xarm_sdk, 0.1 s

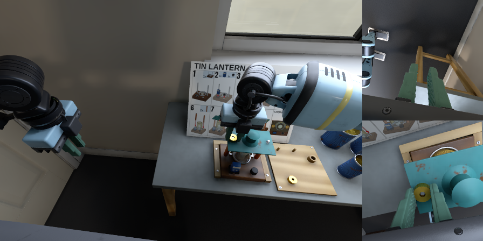R 512 -126 149, -1 0 -100, -2 -100 0, 23. L 391 304 206, 0 1 -100, 100 7 0, 17. Base. Head 6 50. Camera 200 8 581, 64 7 -77, 11 -99 0
right.set_servo_cartesian([511.6, -125.7, 148.6, -180.0, 0.4, -0.9])
right.set_gripper_position(181)
left.set_servo_cartesian([390.8, 303.7, 205.7, 179.7, -0.3, 94.2])
left.set_gripper_position(128)
base.move(0.0, 0.0, 0.0)
head.move(6.1, 49.9)

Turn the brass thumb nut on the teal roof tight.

right.set_servo_cartesian([511.7, -125.9, 148.6, -180.0, 0.4, -21.8])
right.set_gripper_position(136)
base.move(-0.1, -0.1, 0.0)
